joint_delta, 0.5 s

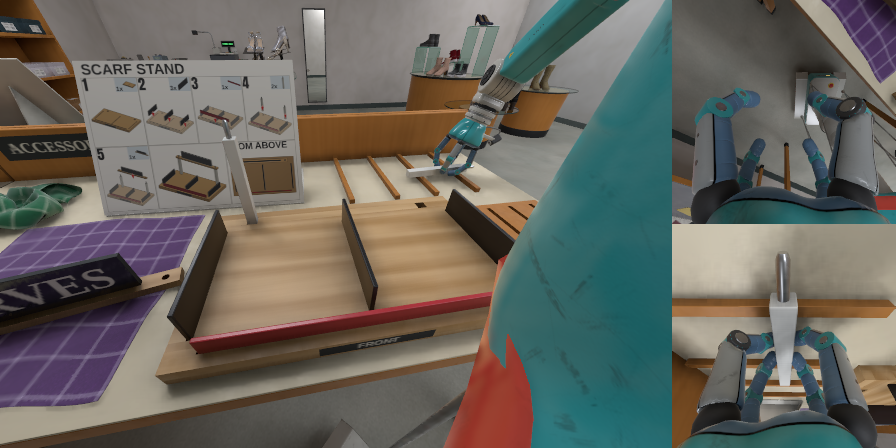R joints 42 94 -99 64 -20 48 25, 297 -691 25, 21 25 -94, -14 96 23, 22, tips 0 -17 122, 17 0 122, 0 19 123, -17 0 123. L joints 53 74 -38 121 -88 101 11, 382 329 232, 0 0 -100, 70 -71 0, 70, tips 0 42 123, 42 0 123, 0 -42 123, -42 0 123. Torso joints 478. Base. Head -48 38. Camera 134 -64 284, 53 -59 -62, -74 -67 0

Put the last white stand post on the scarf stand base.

R515524500523483504516485t500527480i461500466m500459464r540500463 L499501501501500499499499t500500500i500500500m500500500r499500500 B500500500
